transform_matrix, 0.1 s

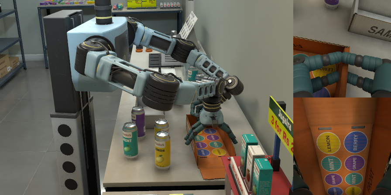R 459 -92 39, 0 0 -100, -98 -18 0, 112, tips 19 -86 119, 19 88 118, -19 87 118, -19 -88 118. L 375 86 48, -75 -16 -64, -33 93 15, 0, tips 19 4 105, 19 -5 107, -19 -10 105, -19 11 104. Base. Camera 468 -1331 699, -18 91 -36, 98 18 -3
right matrix: 0.182 -0.983 0.002 0.459 -0.983 -0.182 0.001 -0.092 -0.001 -0.002 -1.000 0.039; gripper: 0.112; thumb: 0.019 -0.086 0.119; index: 0.019 0.088 0.118; middle: -0.019 0.087 0.118; ring: -0.019 -0.088 0.118
left matrix: -0.573 -0.329 -0.751 0.375 -0.320 0.933 -0.165 0.086 0.755 0.146 -0.640 0.048; gripper: 0.000; thumb: 0.019 0.004 0.105; index: 0.019 -0.005 0.107; middle: -0.019 -0.010 0.105; ring: -0.019 0.011 0.104
base: 0.000 0.000 0.000

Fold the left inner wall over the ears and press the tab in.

right matrix: 0.181 -0.983 0.004 0.459 -0.983 -0.181 0.000 -0.092 0.001 -0.004 -1.000 0.038; gripper: 0.111; thumb: 0.019 -0.088 0.117; index: 0.019 0.087 0.118; middle: -0.019 0.088 0.118; ring: -0.019 -0.087 0.118
left matrix: -0.573 -0.328 -0.751 0.375 -0.319 0.934 -0.164 0.087 0.755 0.146 -0.640 0.036; thumb: 0.019 -0.002 0.101; index: 0.019 0.007 0.097; middle: -0.019 -0.003 0.099; ring: -0.019 0.002 0.099
base: 0.000 0.000 -0.001
